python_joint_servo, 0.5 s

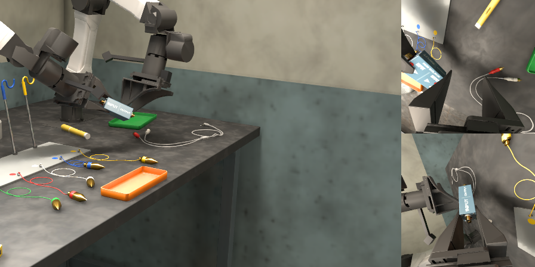R joints 53 2 129 -7 72 -107, 333 78 124, 23 81 -54, -5 -54 -84, 30. L joints 10 12 99 70 72 15, 325 189 99, -7 -31 -95, -10 95 -30, 68. Camera 1088 -1066 413, -39 89 -25, 91 41 6
right.servo_j([0.919, 0.035, 2.253, -0.120, 1.258, -1.875])
right.gripper.move(0.030)
left.servo_j([0.171, 0.216, 1.724, 1.221, 1.249, 0.259])
left.gripper.move(0.068)

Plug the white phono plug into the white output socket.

right.gripper.move(0.020)
left.servo_j([0.187, 0.169, 1.797, 1.231, 1.474, -0.328])
